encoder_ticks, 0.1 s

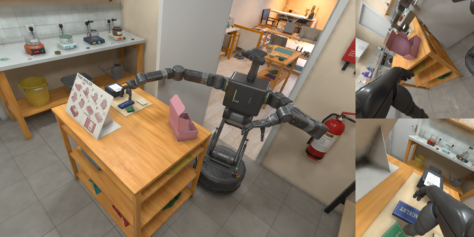R joints 111 72 -114 42 67 -64 83, 444 -823 933, 26 -5 -97, -20 -98 0, 74, tips 15 2 125, 24 91 126, 7 91 125, -10 40 66, -21 39 60. L joints 91 55 -63 113 105 -72 -35, 440 141 1022, 26 -2 -97, -1 100 -2, 96, tips 15 12 123, 21 -105 124, 4 -106 125, -12 -107 122, -28 -103 103. Torso joints 230. Base. Camera 1514 59 1807, -74 -29 -60, -44 89 11
3312,2873,753,2524,2806,1322,2996,74,15,2,125,24,91,126,7,91,125,-10,40,66,-21,39,60,3079,2670,1330,3337,3238,1227,1650,96,15,12,123,21,-105,124,4,-106,125,-12,-107,122,-28,-103,103,230,0,0,2048

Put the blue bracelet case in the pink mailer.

3306,2878,753,2529,2806,1328,3000,74,15,3,125,24,91,125,7,91,125,-10,40,66,-21,39,60,3079,2671,1330,3338,3239,1227,1649,96,15,13,123,21,-106,124,4,-106,125,-12,-107,122,-28,-104,103,230,0,0,2048
